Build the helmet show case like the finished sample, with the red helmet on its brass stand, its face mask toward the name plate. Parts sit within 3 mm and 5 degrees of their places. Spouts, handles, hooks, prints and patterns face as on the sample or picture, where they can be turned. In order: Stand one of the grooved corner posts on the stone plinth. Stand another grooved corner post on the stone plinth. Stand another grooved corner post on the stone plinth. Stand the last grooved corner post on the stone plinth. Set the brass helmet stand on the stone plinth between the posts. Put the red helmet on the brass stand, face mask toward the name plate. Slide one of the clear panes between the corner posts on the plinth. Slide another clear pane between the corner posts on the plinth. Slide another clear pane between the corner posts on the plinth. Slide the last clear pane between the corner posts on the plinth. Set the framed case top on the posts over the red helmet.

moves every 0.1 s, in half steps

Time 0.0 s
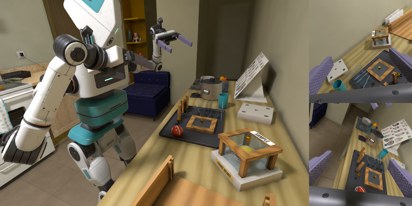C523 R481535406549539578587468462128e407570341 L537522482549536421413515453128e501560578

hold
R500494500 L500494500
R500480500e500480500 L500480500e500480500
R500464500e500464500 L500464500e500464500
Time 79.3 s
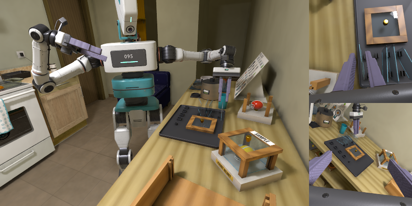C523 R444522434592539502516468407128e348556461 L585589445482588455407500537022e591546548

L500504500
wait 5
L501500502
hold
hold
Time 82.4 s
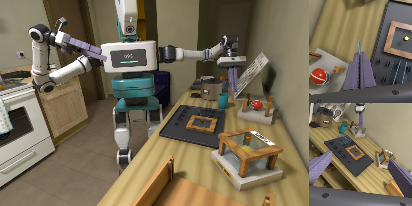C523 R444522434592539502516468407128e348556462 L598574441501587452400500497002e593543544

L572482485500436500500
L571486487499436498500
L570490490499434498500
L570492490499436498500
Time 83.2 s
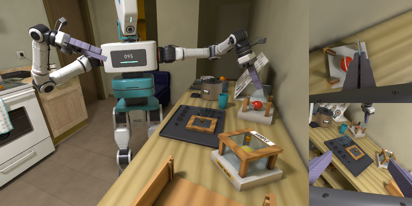C523 R444522434592539502516468407128e348556461 L626571437538587470438500421002e598536529

L506508500
hold
L500500500500500500500
L500500500
L500502500
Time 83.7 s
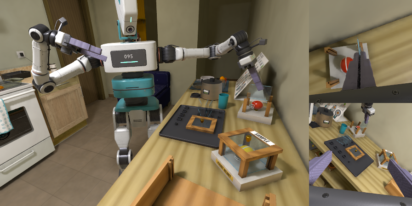C523 R444522434592539502516468407128e348556461 L627572437539587471441500420002e598536528

L499512503
L500520504
hold
L500504500
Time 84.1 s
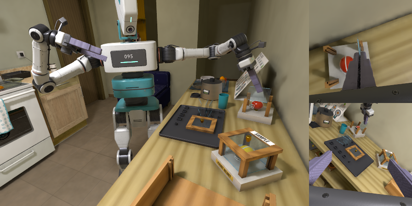C523 R444522434592539502516468407128e348556461 L627575438539587471440500420002e598536530

hold
hold
L500518500
L500536500e497510503
L500546500e498512505
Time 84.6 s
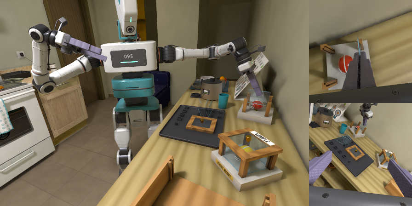C523 R444522434592539502516468407128e348556461 L627580438539587471441500420002e598537530

L500548500e498500512
L501548502e498500510
L500544500
L500534500
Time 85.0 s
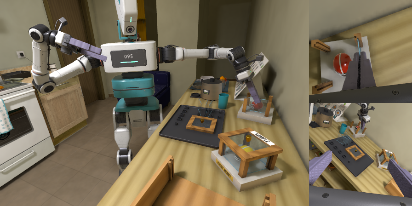C523 R444522434592539502516468407128e348556461 L627590438539587471441500420002e597538532

L500524500
L500512500
L500504500
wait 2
L500502500500500500511
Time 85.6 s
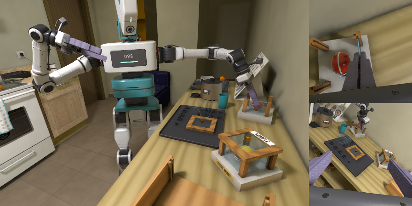C523 R444522434592539502516468407128e348556461 L627593438539587471441500420002e597538532

hold
hold
L500500500
hold
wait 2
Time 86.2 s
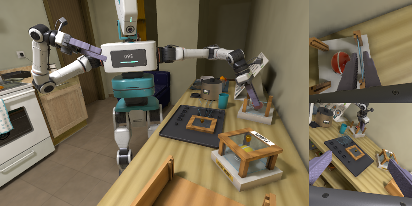C523 R444522434592539502516468407128e348556461 L627593438539587471440500420013e597538532

L500476500
L500454500500500500509
L496454502
L490464502503504501500
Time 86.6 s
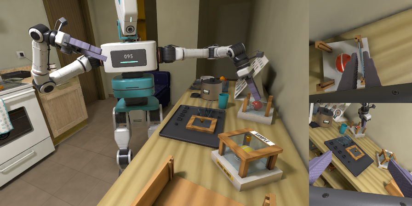C523 R444522434592539502516468407128e348556461 L626585438539587471440500420021e597537532

L469478509504514505500
L447490518506524508500
L423500528511534511500
L404506534514540512500e493510525
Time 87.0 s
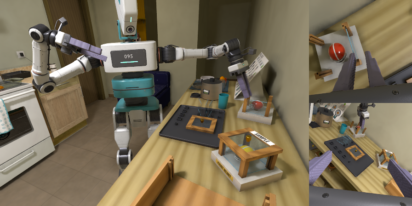C523 R444522434592539502516468407128e348556461 L612583443527591469425500434022e596538536

L395510538516544513500e493512520
L393510541518546512500e495506515
L393512541518546512500e497502508
L396514542519546509500e499502498
